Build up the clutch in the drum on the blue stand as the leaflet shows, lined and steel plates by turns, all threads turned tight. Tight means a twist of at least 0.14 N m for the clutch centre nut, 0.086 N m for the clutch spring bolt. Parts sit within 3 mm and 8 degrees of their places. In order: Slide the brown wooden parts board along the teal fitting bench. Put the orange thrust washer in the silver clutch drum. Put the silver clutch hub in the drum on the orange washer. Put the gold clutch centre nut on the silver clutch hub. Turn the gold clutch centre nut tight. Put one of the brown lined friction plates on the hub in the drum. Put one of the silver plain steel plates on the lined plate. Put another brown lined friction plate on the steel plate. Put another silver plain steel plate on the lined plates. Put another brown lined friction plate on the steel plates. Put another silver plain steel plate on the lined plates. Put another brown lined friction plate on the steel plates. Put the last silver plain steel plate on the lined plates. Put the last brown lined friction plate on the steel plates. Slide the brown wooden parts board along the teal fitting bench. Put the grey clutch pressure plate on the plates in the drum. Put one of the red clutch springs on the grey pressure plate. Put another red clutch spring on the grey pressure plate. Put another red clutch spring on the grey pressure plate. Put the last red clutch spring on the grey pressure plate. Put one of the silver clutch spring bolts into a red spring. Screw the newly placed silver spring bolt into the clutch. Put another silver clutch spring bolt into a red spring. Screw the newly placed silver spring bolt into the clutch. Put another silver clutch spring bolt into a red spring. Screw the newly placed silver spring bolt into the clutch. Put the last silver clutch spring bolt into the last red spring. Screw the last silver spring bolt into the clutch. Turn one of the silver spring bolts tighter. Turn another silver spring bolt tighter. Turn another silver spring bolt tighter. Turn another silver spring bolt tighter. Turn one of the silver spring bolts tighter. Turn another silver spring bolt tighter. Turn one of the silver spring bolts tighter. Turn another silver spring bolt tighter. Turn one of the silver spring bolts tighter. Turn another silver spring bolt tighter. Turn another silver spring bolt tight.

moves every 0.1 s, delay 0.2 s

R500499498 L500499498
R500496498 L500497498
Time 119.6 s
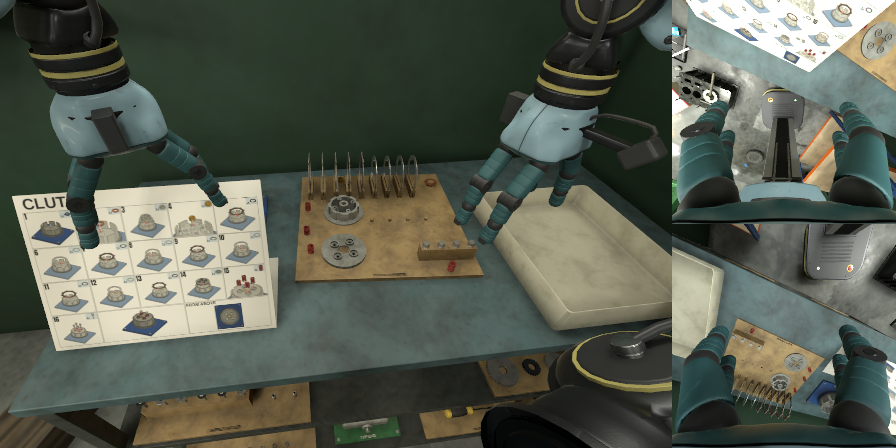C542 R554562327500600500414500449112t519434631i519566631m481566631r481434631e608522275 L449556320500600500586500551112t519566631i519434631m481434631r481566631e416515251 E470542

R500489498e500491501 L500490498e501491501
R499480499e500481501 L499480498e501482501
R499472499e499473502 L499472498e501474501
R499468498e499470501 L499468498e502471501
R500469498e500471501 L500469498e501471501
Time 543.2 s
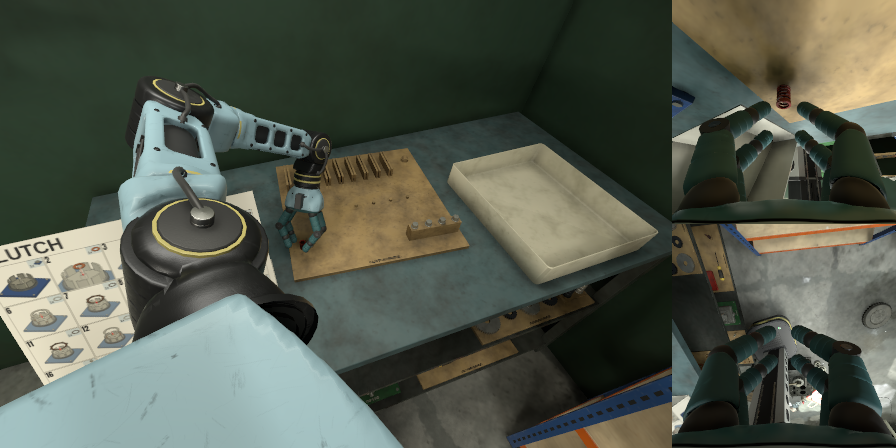C549 R615591226500600500525500403015t519484631i519515631m481516631r481484631e596549153 L478647365486585448596500473026t518521631i519479631m481479631r481521631e444557346 E558549

hold
hold
Lt500495500i500505500m500504500r500494500
hold
Lt500495500
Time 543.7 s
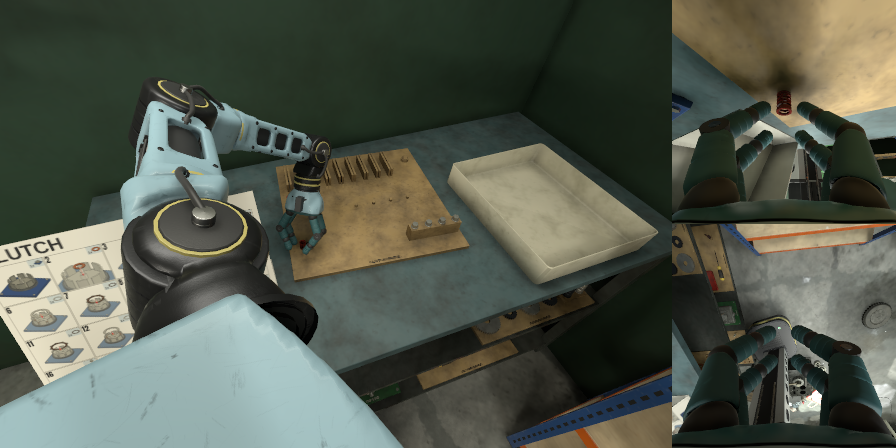C549 R615591226500600500525500403015t519484631i519515631m481516631r481484631e596549153 L478648365486585449596500473026t518521631i519479631m481479631r481521631e445557346 E558549

Lt500495500i500505500m500504500r500494500
Lt500495500i500505500m500504500r500494500
Lt500495500m500504500r500494500
Lt500499500i500499500m500504501r500494500
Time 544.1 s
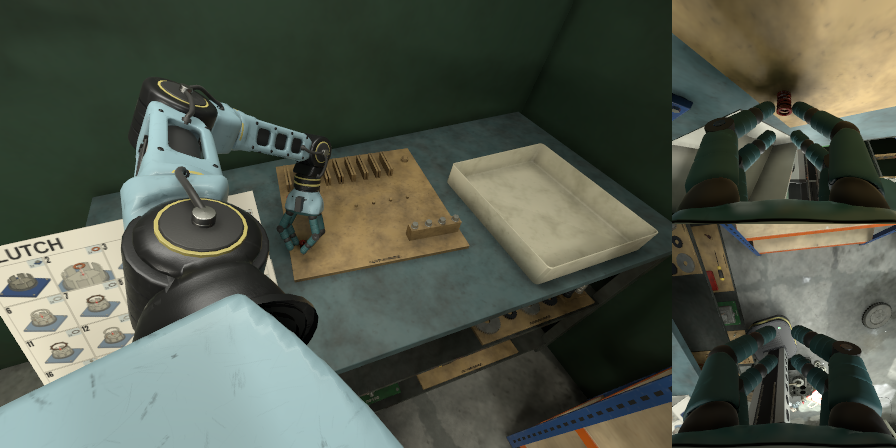C549 R615591226500600500525500403015t519484631i519515631m481516631r481484631e596549153 L478648365486585449596500473014t518515631i519484631m481484631r481514631e444557346 E558549

Li500499500m500504501r500494500
Lt500501499m500504500r500494499
Li500501500m500506500r500496500
Lm500506500
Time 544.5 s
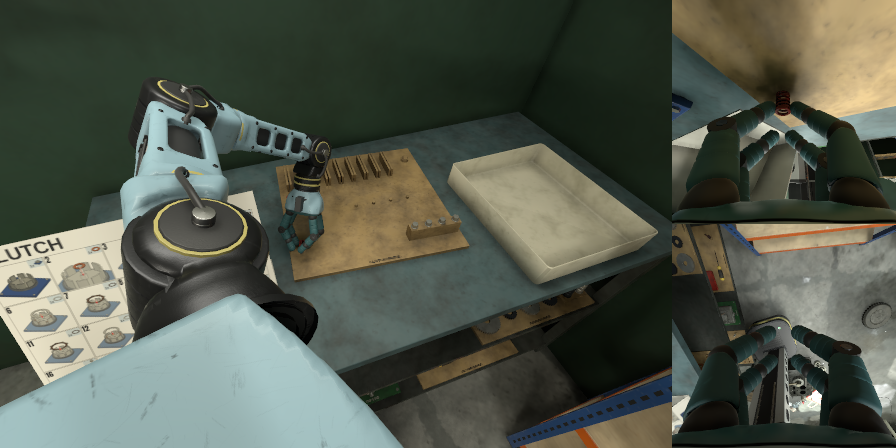C549 R615591226500600500525500403015t519484631i519515631m481516631r481484631e596549153 L478648366486585449596500473014t518513632i519484631m481488631r481507631e444557346 E558549

L500499499
Lt500498499i500505498m500504498r500496498
Lt500493498i500511496m500509495r500489495
Lt500490496i500517493m500515491r500483491
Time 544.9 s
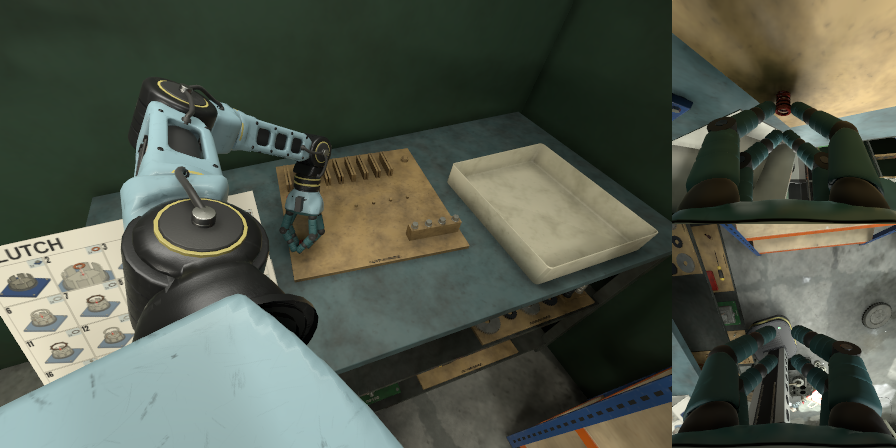C549 R615591226500600500525500403015t519484631i519515631m481516631r481484631e597549153 L478648366486585449596500473014t518514631i519484632m481492632r481506632e444557346 E558549

Lt500489496m500516491r500483491
hold
Lm500515492
hold
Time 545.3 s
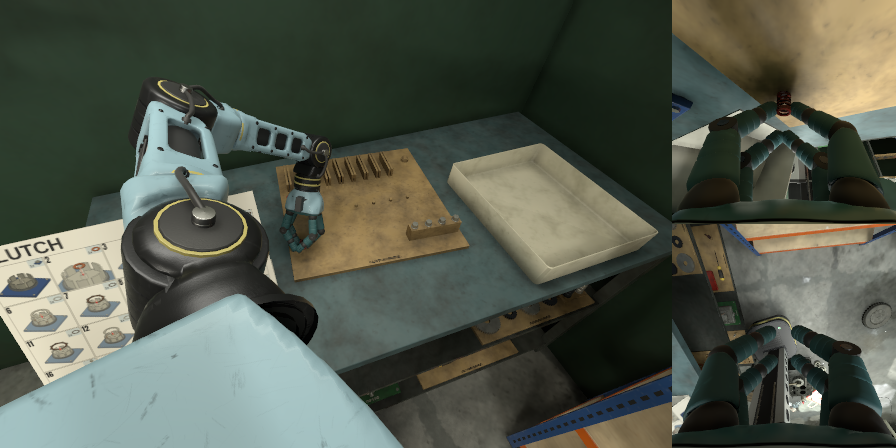C549 R615591226500600500525500403015t519484631i519515631m481516631r481484631e596549153 L478648366486585449596500473009t518512630i519487631m481493631r481504631e444557346 E558549

hold
L499488499
L499476499
L497460499
L494448501
L485442504500501500500
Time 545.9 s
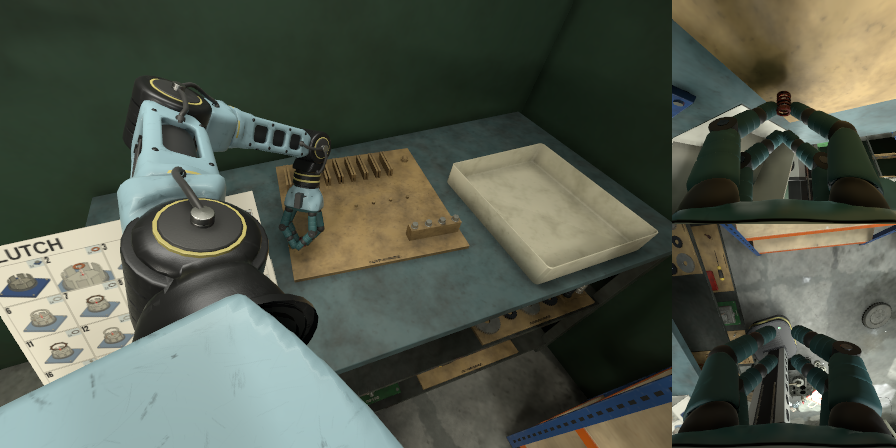C549 R615591226500600500525500403015t519484631i519515631m481516631r481484631e596549153 L478643366486585449596500473009t518512630i519487631m481493631r481504631e442556345 E558549

L474442510500503500500
L458451519500505500500
L445461528499507500500
L433475532499509501500
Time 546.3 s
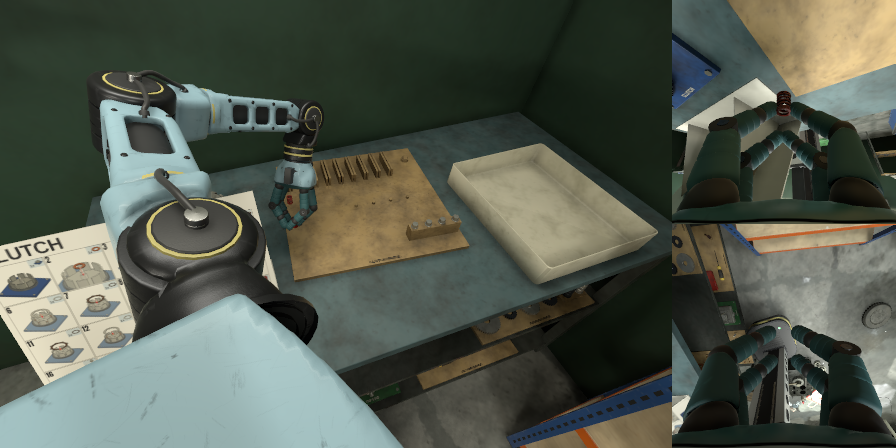C549 R615591226500600500525500403015t519484631i519515631m481516631r481484631e596549153 L472626369486586450596499471009t518512630i519487631m481493631r481504631e434552341 E558549

L427486531499510501500
L422494523500510501500e489498492
L419497514500510501500e486498489
L416498503500510501500e481497484
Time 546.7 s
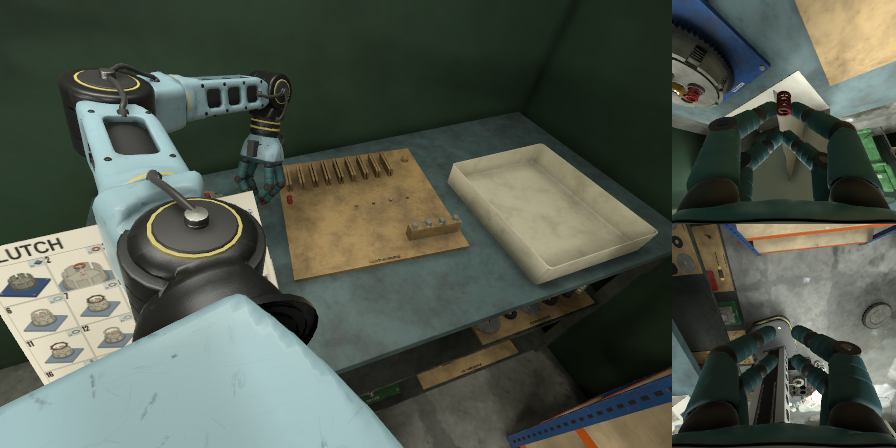C549 R615591226500600500525500403015t519484631i519515631m481516631r481484631e597549153 L451620378481585451593499463009t518512630i519487631m481493631r481504631e431550338 E558549

L416499494500510501500
L419502490500510501500
L427506489500509501500
L446513492500507501500
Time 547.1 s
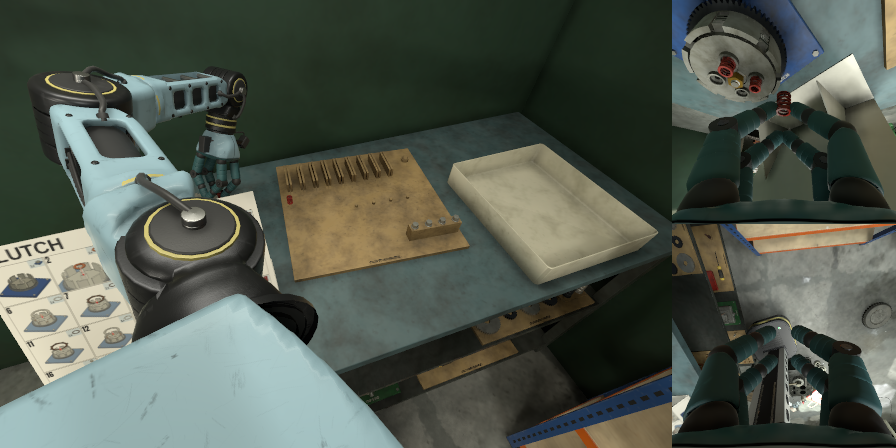C549 R615591226500600500525500403015t519484631i519515631m481516631r481484631e597549153 L426620379476585453589499454009t518512630i519487631m481493631r481504631e425549333 E558549

L467518495
L484516498
hold
hold
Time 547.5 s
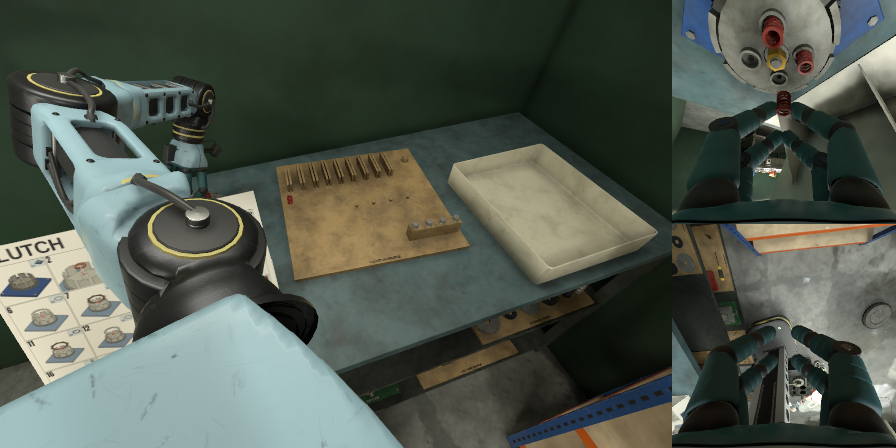C549 R616591227500600500525500403015t519484631i519515631m481516631r481484631e597549153 L413624377473585454586499449009t518512630i519487631m481493631r481504631e424548332 E558549

hold
hold
hold
hold
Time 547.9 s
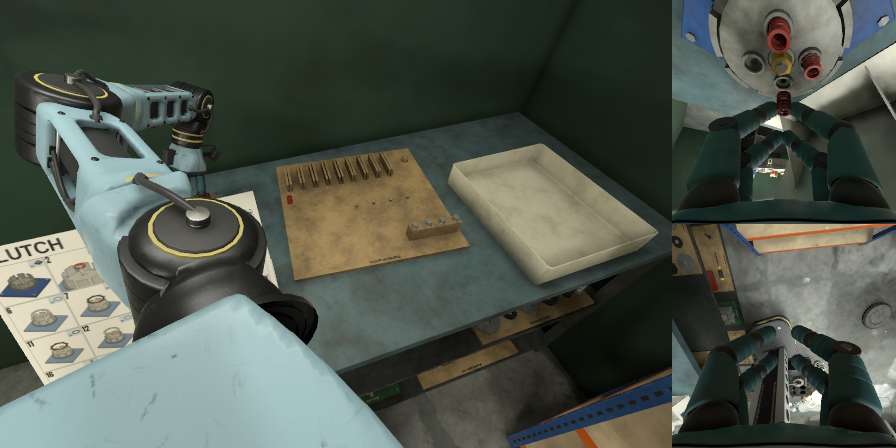C549 R615591226500600500525500403015t519484631i519515631m481516631r481484631e597549153 L412625377473585454586499448009t518512630i519487631m481493631r481504631e424549332 E558549

L500500498501500500500
L500501498502501500500
L499503498
L499505498
L499506499
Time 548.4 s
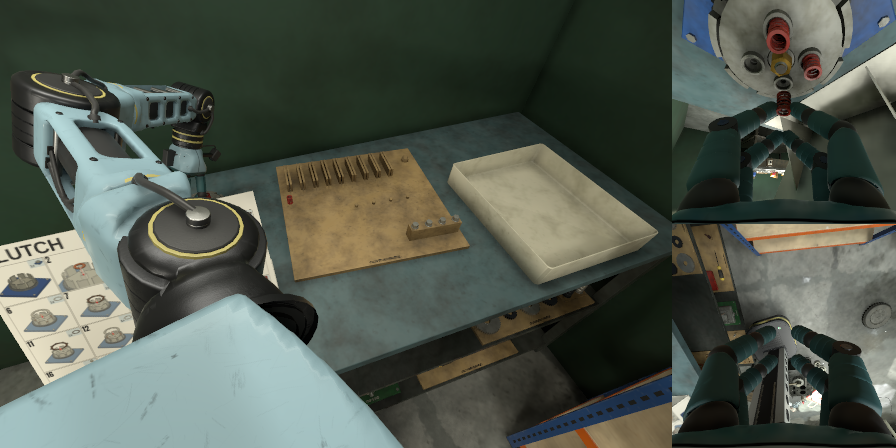C549 R615591226500600500525500403015t519484631i519515631m481516631r481484631e597549153 L412626377473585456585500448009t518512630i519487631m481493631r481504631e423548331 E558549

L500507499
L500507499
L500507499
L500507499
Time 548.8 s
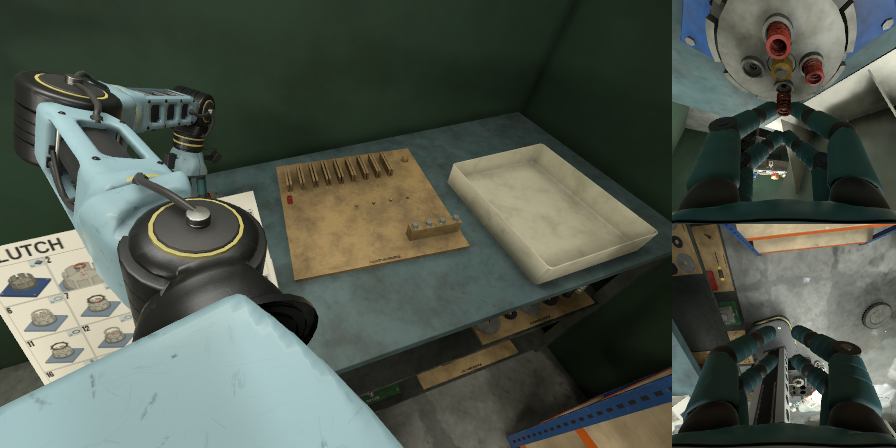C549 R615591227500600500525500403015t519484631i519515631m481516631r481484631e597549153 L412628377472585456585500448009t518512630i519487631m481493631r481504631e424549332 E558549

L500507499501500499500
L500507499
L500507499
hold
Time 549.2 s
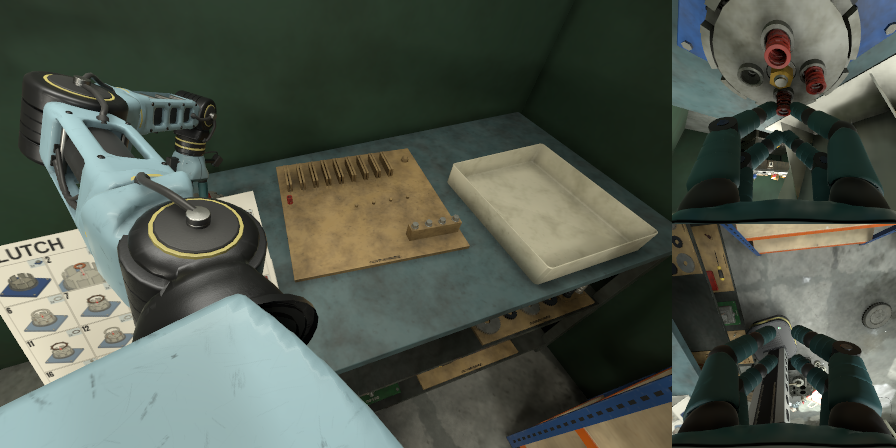C549 R615591227500600500525500403015t519484631i519515631m481516631r481484631e597549153 L412631377473586456585500448009t518512630i519487631m481493631r481504631e424549332 E558549

hold
L500499499
hold
hold
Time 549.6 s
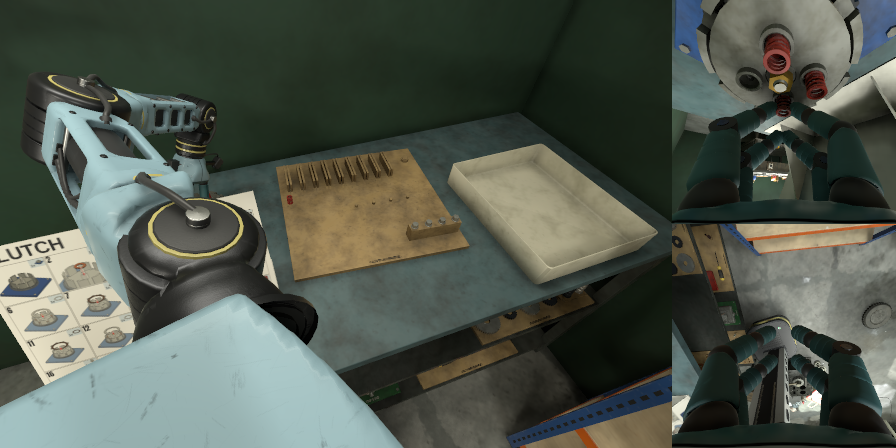C549 R615591227500600500525500403015t519484631i519515631m481516631r481484631e597549154 L412632377473586457585500448009t518512630i519487631m481493631r481504631e425550333 E558549

hold
hold
hold
L499499499t500493497i500511496m500511495r500489494
Lt500498500i500503499m500503499r500497499
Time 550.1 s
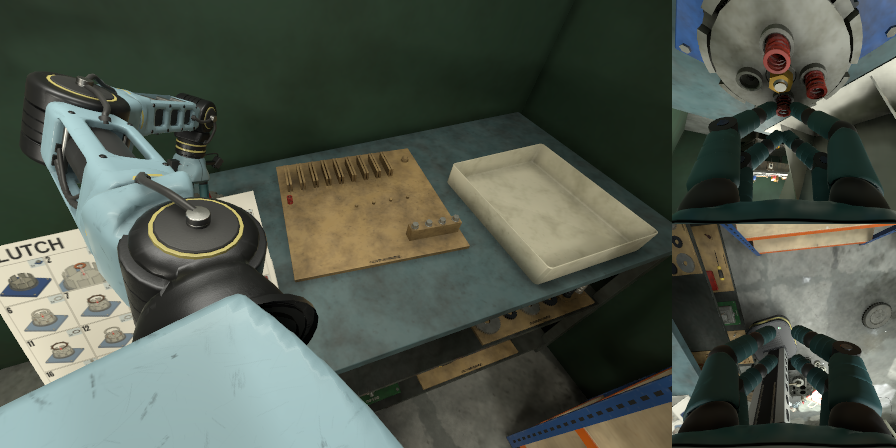C549 R616591227500600500525500403015t519484631i519515631m481516631r481484631e597549154 L412632377473586456585500448009t518512630i519487631m481493631r481504631e425549333 E558549

Lt500501500i500499500m500499500r500501500
L500497499t500504500i500497500m500497500r500503500
L501488499500499500500t500505500i500495500m500494500r500506500
L504479501501498500500t500510500i500490500m500488500r500515500
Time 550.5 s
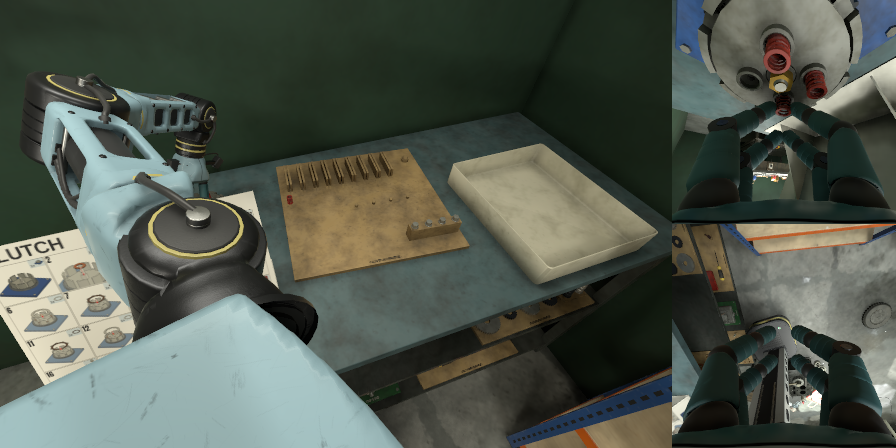C549 R615591227500600500525500403015t519484631i519515631m481516631r481484631e597549153 L412631377473586456585500448013t518514631i519485631m481491631r481506631e424549333 E558549

L519476507504495500500t500506501i500494500r500514500
L537478516508491499500t500503500i500498500
L554485524511486498500
L566491530513483497500t500499500
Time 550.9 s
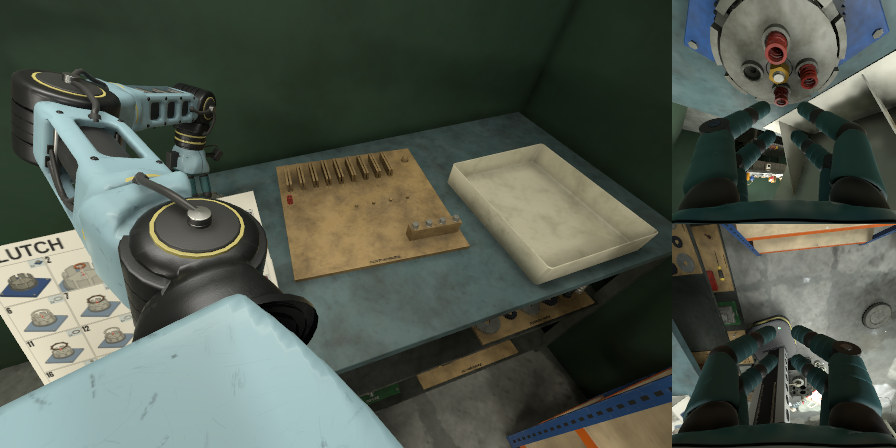C549 R616591227501600500525500403015t519484631i519515631m481516631r481484631e597549154 L419625380476588459588502453027t518522631i519478631m481480631r481520631e424548332 E558549

L572496533514481496500
L574500533515480496500
L573508533514479495500
L572517532514480494500
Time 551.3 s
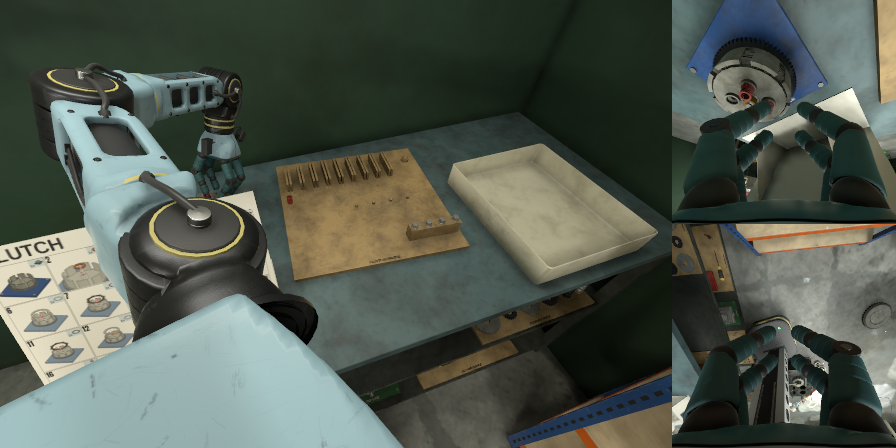C549 R615591227500600500525500403015t519484631i519515631m481516631r481484631e597549153 L437624389484593467595505469026t518521631i519479631m481479631r481521631e428549336 E558549

L566528529512481494500
L558534526511484495500
L545533520508487496500
L532528514506491496500
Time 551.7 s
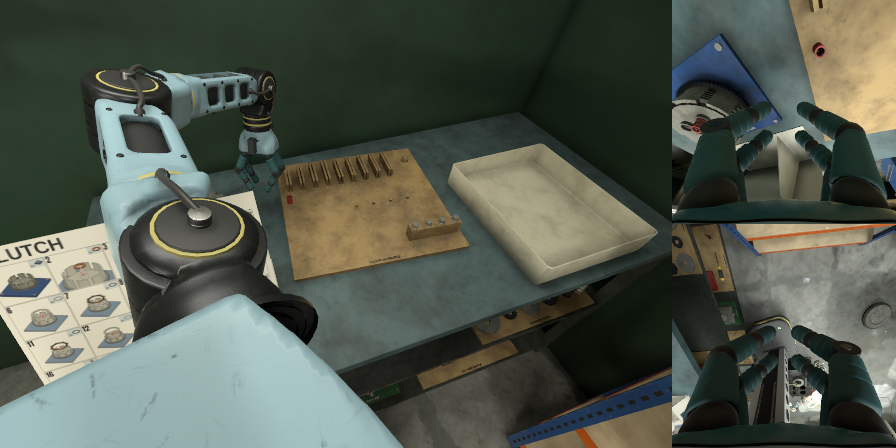C549 R615591226500600500525500403015t519484631i519515631m481516631r481484631e597549153 L461632400496598478600502491025t518521631i519479631m481479631r481521631e437553343 E558549

L518518508
L508509503503497499500
hold
L500501499
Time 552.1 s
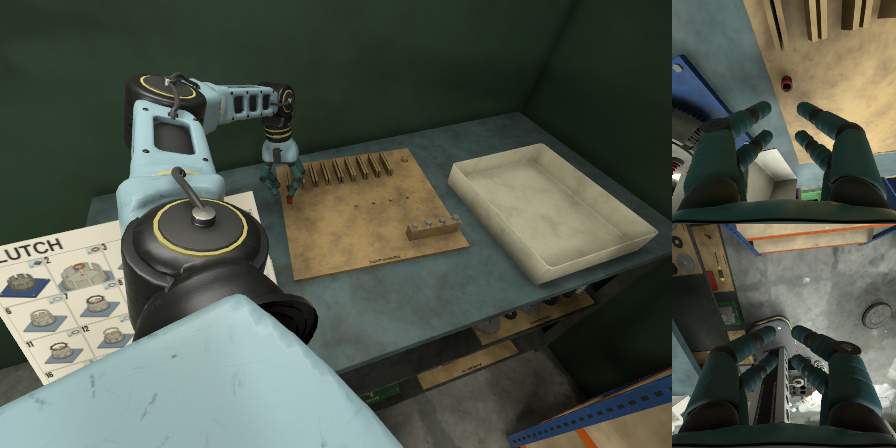C549 R615591226500600500525500403015t519484631i519515631m481516631r481484631e596549153 L467638403500598482600500497025t518521631i519479631m481479631r481521631e443556346 E558549

hold
hold
L500508499
L500517499
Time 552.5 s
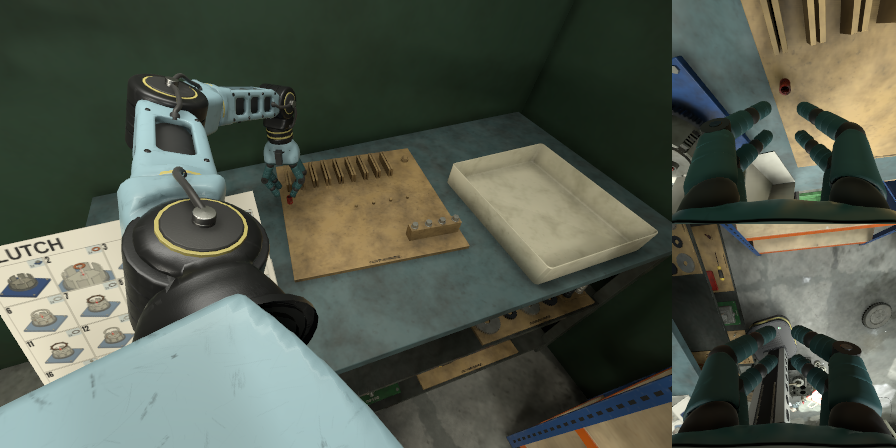C549 R615591226500600500525500403015t519484631i519515631m481516631r481484631e597549153 L467638403499598483600500498025t518521631i519479631m481479631r481521631e443556346 E558549

L500523499
L501524500
L500522499
L500519499
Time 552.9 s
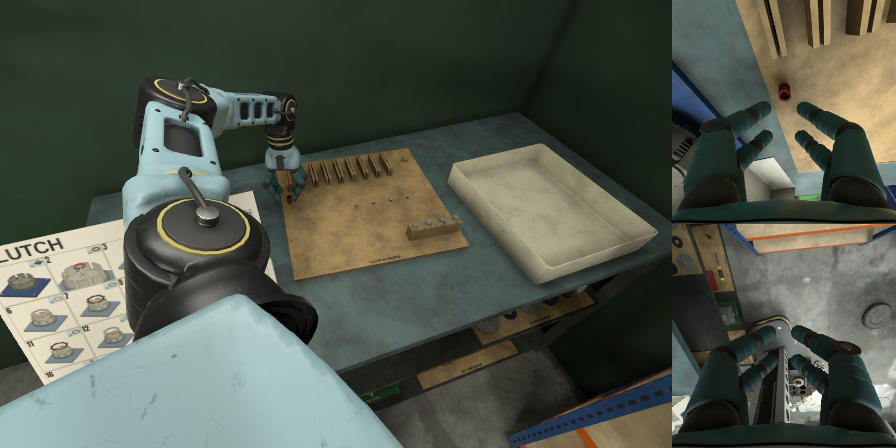C549 R615591226500600500525500403015t519484631i519515631m481516631r481484631e597549153 L467644404499598482600500498025t518521631i519479631m481479631r481521631e446558347 E558549

L499513499
hold
hold
hold
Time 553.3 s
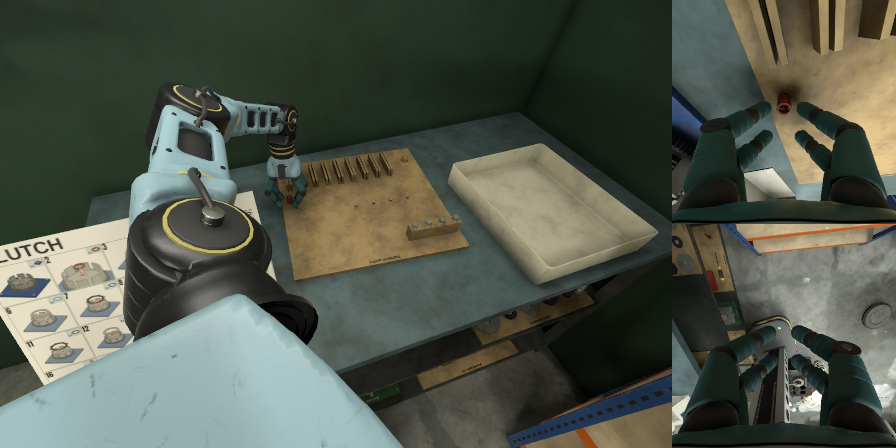C549 R615591226500600500525500403015t519484631i519515631m481516631r481484631e596549153 L467649404499598482600500498025t518521631i519479631m481479631r481521631e449560348 E558549

hold
Lt500495500i500505500m500505500r500494500
hold
Lt500495500i500505500m500505500
Lt500495500i500505500m500505500r500494500
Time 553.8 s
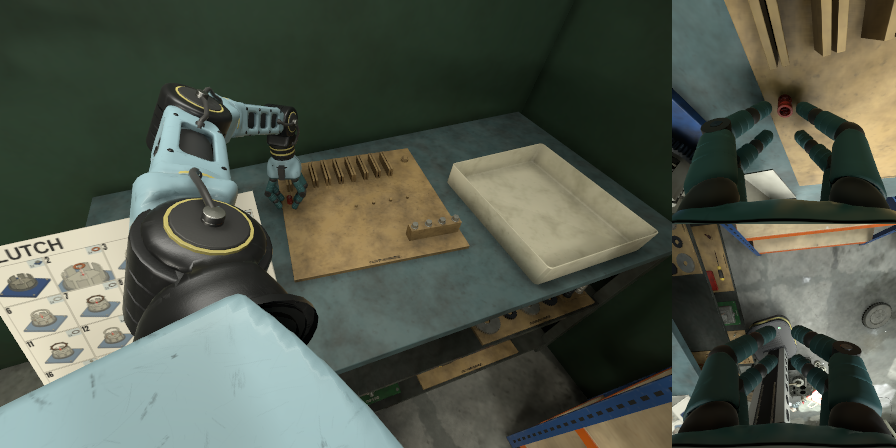C549 R615591226500600500525500403015t519484631i519515631m481516631r481484631e597549153 L467650404499598483600500498019t518518631i519482631m481482631r481518631e449560348 E558549

Lt500495500i500505500m500505500r500494500
Lt500495500i500505500m500505500
Lt501500500i500500499m500505500r500494500
L500499498t500501500m500505500r500494500
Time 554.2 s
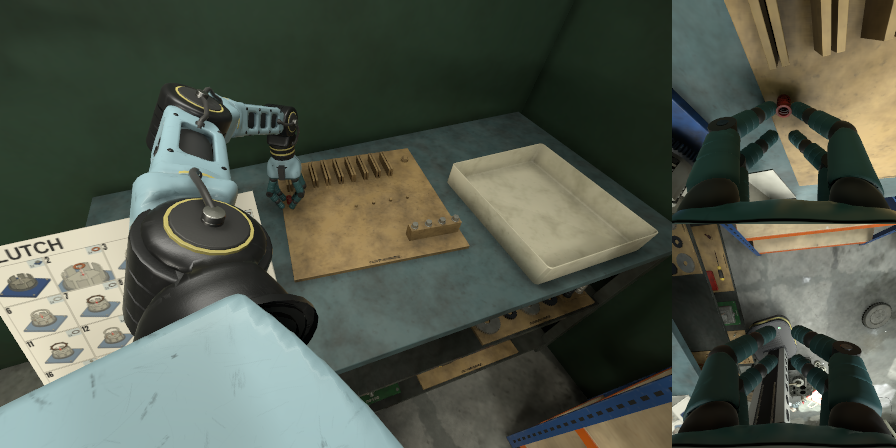C549 R615591226500600500525500403015t519484631i519515631m481516631r481484631e597549153 L467650404499598483600500498012t518513632i519485632m481487631r481511631e449560348 E558549

Lm500505500r500494500
Li500501500m500505500
Lt500497499i500503500m500503499r500497499
Lt500492497i500509497m500509495r500491495
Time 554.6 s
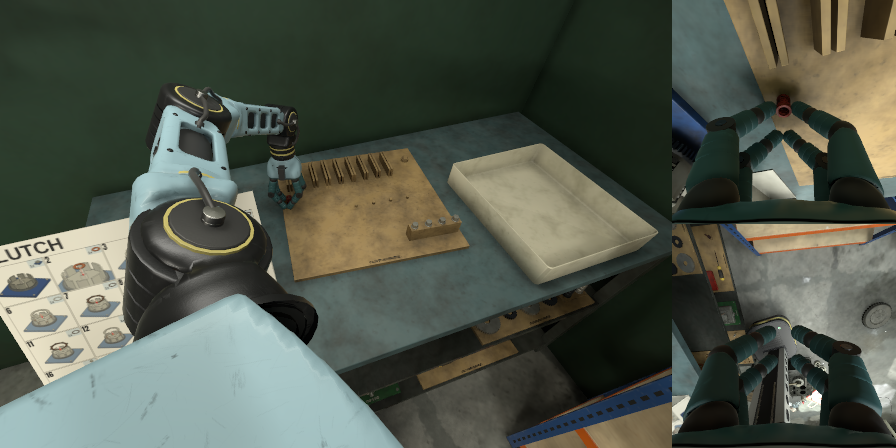C549 R615591226500600500525500403015t519484631i519515631m481516631r481484631e597549153 L467650404499598483600500498014t518515632i519485631m481492632r481506632e448560348 E558549

Lt500488495i500515494m500514492r500485492
Lt500488495i500517493m500515492r500484491
Lt500490496
hold
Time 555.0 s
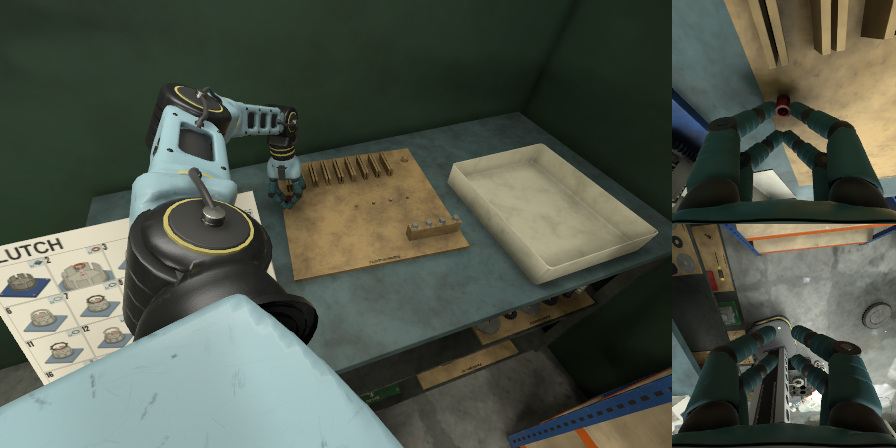C549 R615591226500600500525500403015t519484631i519515631m481516631r481484631e597549153 L467650404499598483600500498010t518512630i519486631m481494630r481505631e448560348 E558549

hold
L500487499
L500474499
L499456499500498500500
L496444498500494501500
L491437497501484503500
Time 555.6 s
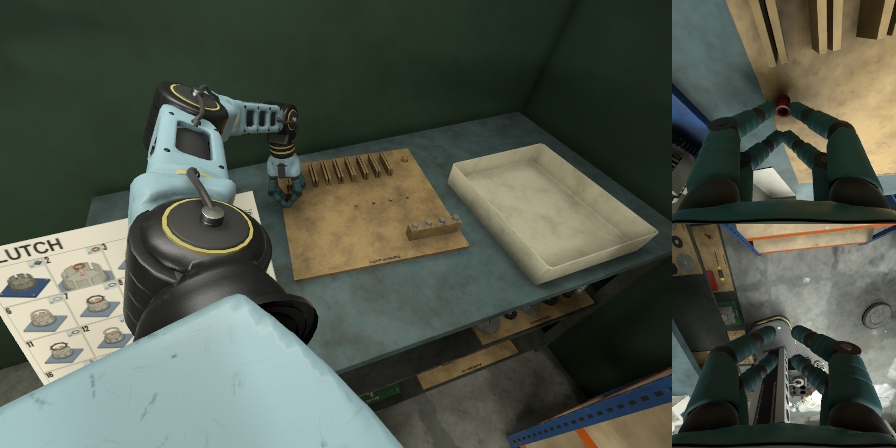C549 R615591226500600500525500403015t519484631i519515631m481516631r481484631e596549153 L467646404499599483600500498009t518512630i519486631m481494630r481504631e445557347 E558549

L485437495502473505500
L479450494503461507500
L474465493504451508500
L471481493504445509500
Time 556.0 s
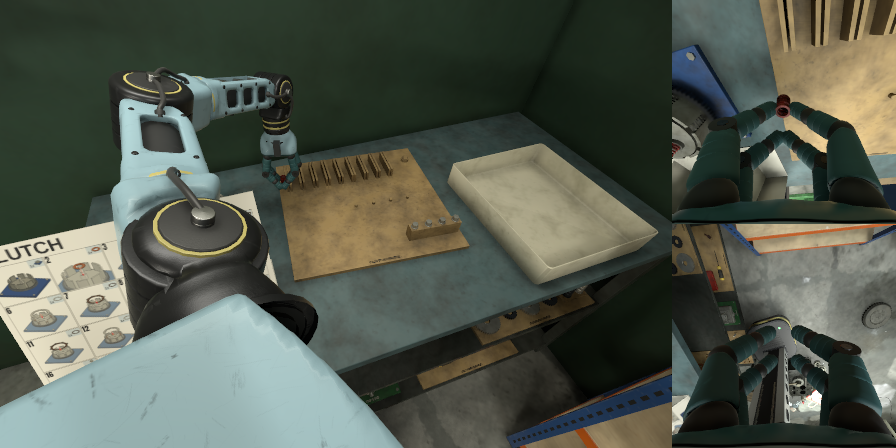C549 R615591226500600500525500403015t519484631i519515631m481516631r481484631e597549153 L465627403499599485599503516009t518512630i519486631m481494630r481504631e436552342 E558549

L469491493505442509500
L469496493505442509500e482494486
L469498492505441508500e483495486
L469498492506441507500e483495485
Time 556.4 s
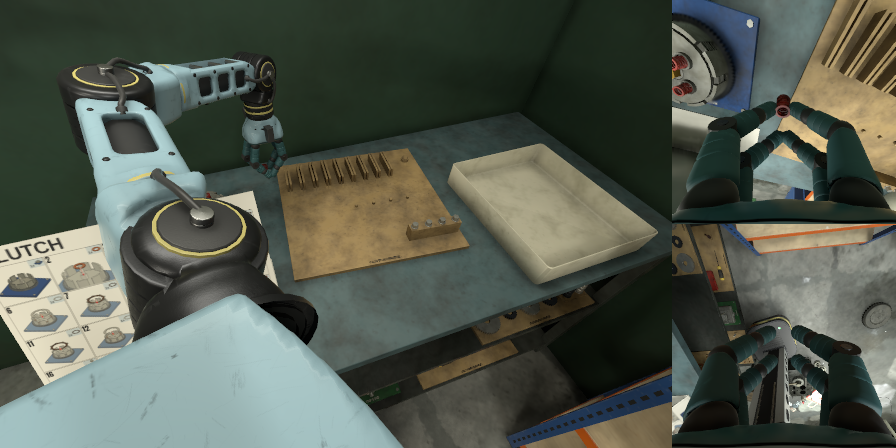C549 R615591226500600500525500403015t519484631i519515631m481516631r481484631e597549153 L456621402498599489574509567009t518512630i519486631m481494630r481504631e430548337 E558549

L469499492506441507500e484494484
L469499492506441506500
L469499493507441506500
L469499493507441505500
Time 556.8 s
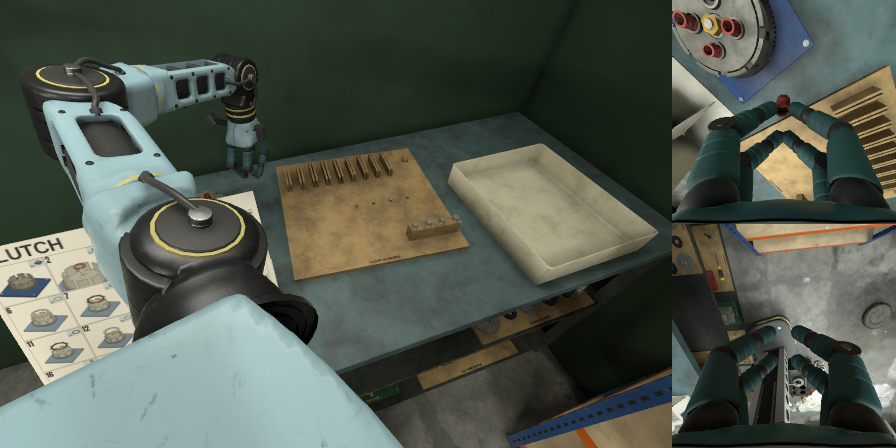C549 R615591226500600500525500403015t519484631i519515631m481516631r481484631e597549153 L446621400496600493519508598009t518512630i519486631m481494630r481504631e425547333 E558549

L469499493508441504500
L470499492508441503500e488493485
L469499492508441503500e488495484
L469499492508441502500
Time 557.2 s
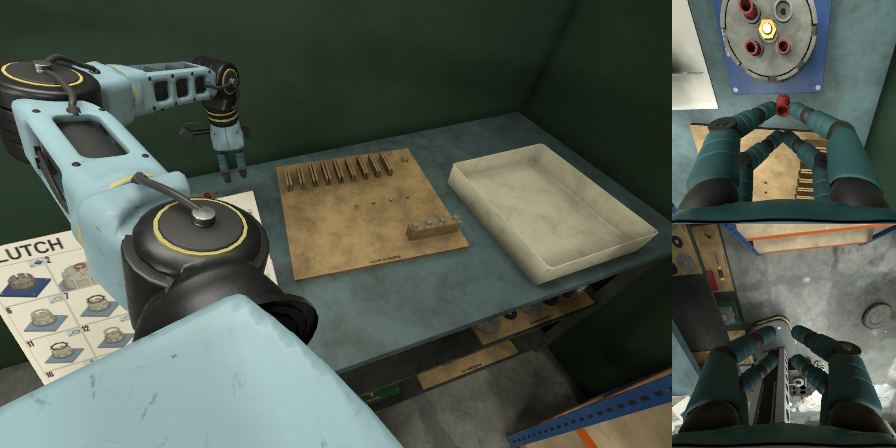C549 R615591226500600500525500403015t519484631i519515631m481516631r481484631e597549153 L436621398493600498450499587009t518512630i519486631m481494630r481504631e421543328 E558549

L469499493509441502500t500491497i500517492
L469499493509441501500
L469499493510441500500
L469498492510442499500e491494485
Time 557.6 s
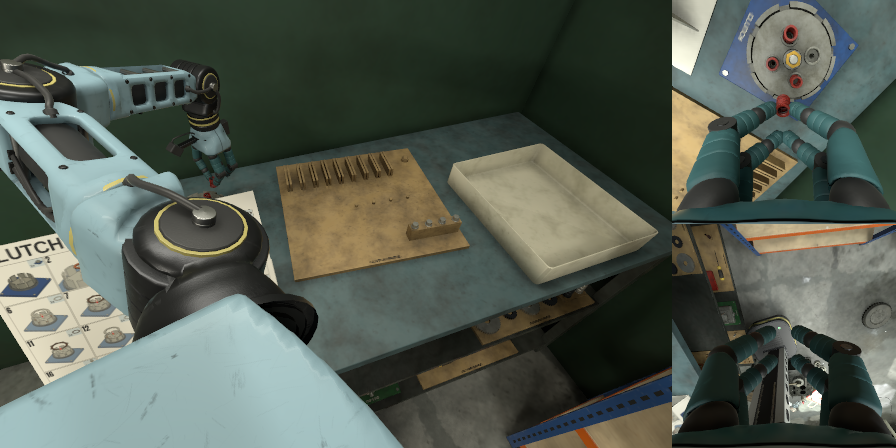C549 R615591227500600500525500403015t519484631i519515631m481516631r481484631e597549153 L427621396491600501412492548009t518512631i519486631m481494630r481504631e418542324 E558549

L469499492510442499500e491496484
L470499492511442498500
L469499493511442498500
L471502493511444497500
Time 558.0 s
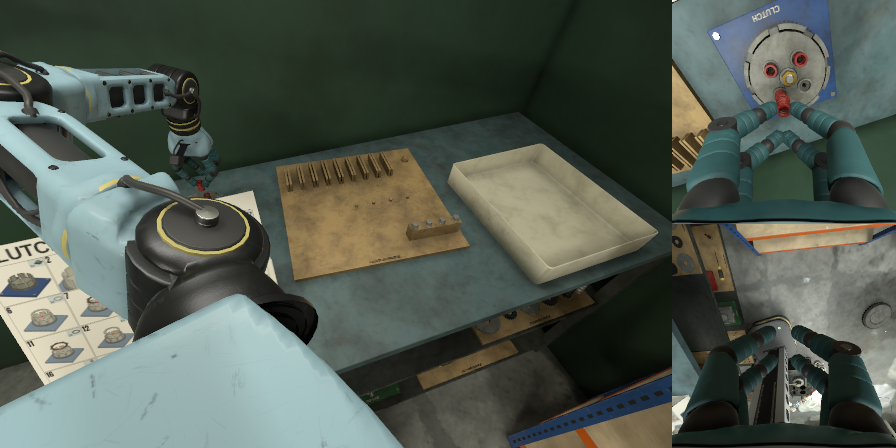C549 R615591227500600500525500403015t519484631i519515631m481516631r481484631e597549153 L418621394490599506401490486009t518512631i519487630m481494630r481504631e415540319 E558549

L473505493510449497500
L480513494507462497500
L487519496505476498500e499505500
L494517498e499508501
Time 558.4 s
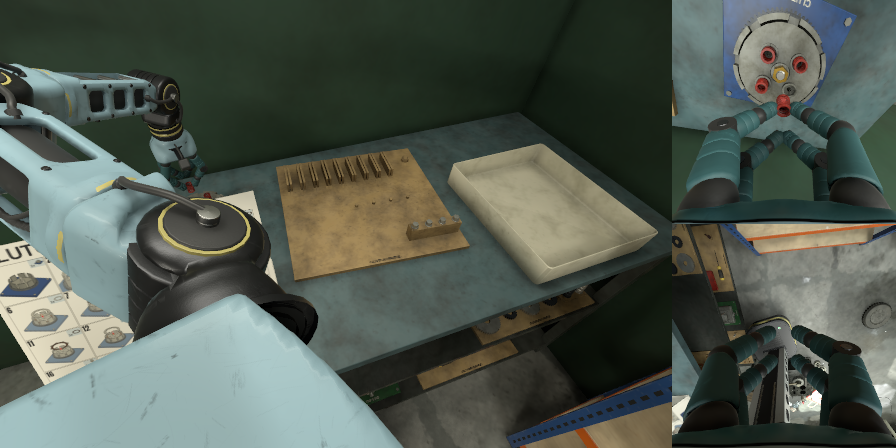C549 R616591227500600500525500403015t519484631i519515631m481516631r481484631e597549154 L409622393487599510425497433009t518512631i519487630m481494630r481504631e414538316 E558549

Le499506501
hold
hold
hold
